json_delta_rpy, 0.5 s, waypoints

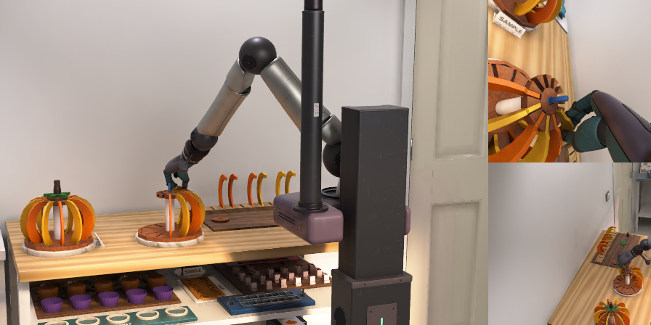R 557 313 141, 38 -29 -88, 68 74 5, 3, tips 15 39 125, 24 56 125, 6 57 125, -10 40 62, -21 40 56. Base. Camera -1805 968 637, 93 -34 -17, -34 -94 0

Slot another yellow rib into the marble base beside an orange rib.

{"arm": {"position": {"x": -1.1, "y": 0.6, "z": -0.5}, "rotation": {"roll": -0.1, "pitch": -0.3, "yaw": 0.0}, "grip": 0.10, "thumb": {"thumb_x": -0.1, "thumb_y": -3.3, "thumb_z": 0.1}, "index": {"index_x": 0.1, "index_y": 3.1, "index_z": 0.1}, "middle": {"middle_x": 0.0, "middle_y": 3.2, "middle_z": 0.3}, "ring": {"ring_x": -0.1, "ring_y": 0.0, "ring_z": -0.1}, "little": {"little_x": -0.1, "little_y": -0.4, "little_z": 0.3}}, "base": {"forward": -0.2, "left": -0.1, "turn_left": 0.0}}
